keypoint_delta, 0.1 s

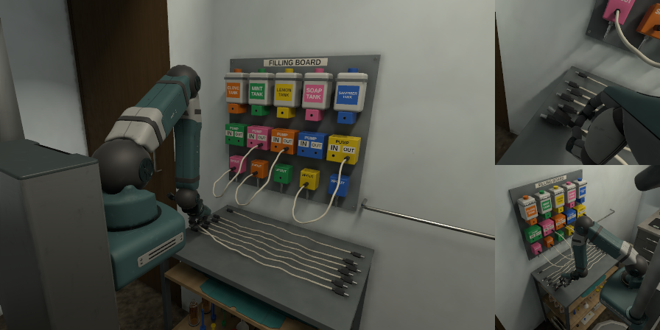R -187 542 962, -29 93 23, 62 1 78, 0, tips 18 41 106, 19 57 108, 6 44 63. Base. Camera 591, 1 28 96, 100 -3 0

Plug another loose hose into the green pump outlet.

R500495498499500501500500501t500506497i501494497m500500500 B500500500
